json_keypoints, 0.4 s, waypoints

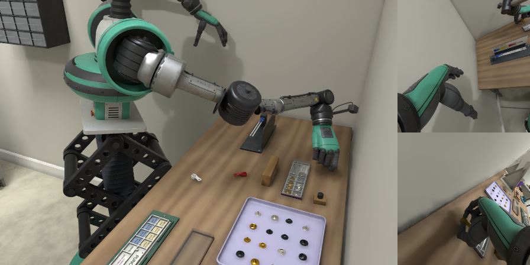R 589 -381 16, 0 -3 -100, -38 -93 3, 6, tips 18 32 107, 19 60 108, 7 45 64, -10 41 57, -22 41 51. L 421 201 306, 0 1 -100, -94 34 0, 96, tips 15 12 123, 21 -106 124, 4 -106 125, -13 -107 122, -28 -104 102. Base. Camera -87 -1055 597, 30 83 -46, 94 -34 -1
{"right": {"points": [589.5, -378.1, 136.3, 594.1, -369.5, 16.0, 584.4, -393.3, 16.7], "thumb": [17.6, 31.7, 106.5], "index": [18.7, 60.3, 108.1], "middle": [6.5, 44.6, 63.6], "ring": [-10.2, 40.8, 57.0], "little": [-21.6, 41.4, 51.3]}, "left": {"points": [421.0, 200.3, 426.3, 366.4, 221.0, 306.5, 475.4, 181.3, 306.1], "thumb": [15.1, 12.1, 123.1], "index": [21.1, -105.7, 124.2], "middle": [4.0, -106.2, 125.3], "ring": [-12.5, -106.9, 121.5], "little": [-28.1, -104.4, 102.2]}, "base": [0.0, 0.0, 0.000]}

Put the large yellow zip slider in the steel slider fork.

{"right": {"points": [583.1, -377.6, 182.3, 587.0, -369.2, 62.2, 579.5, -387.7, 62.3], "thumb": [17.9, 37.5, 103.7], "index": [19.6, 52.0, 104.1], "middle": [6.5, 44.9, 62.3], "ring": [-10.0, 42.5, 55.9], "little": [-21.0, 41.0, 51.5]}, "left": {"points": [420.8, 200.2, 426.0, 366.2, 220.9, 306.2, 475.2, 181.2, 305.9]}}
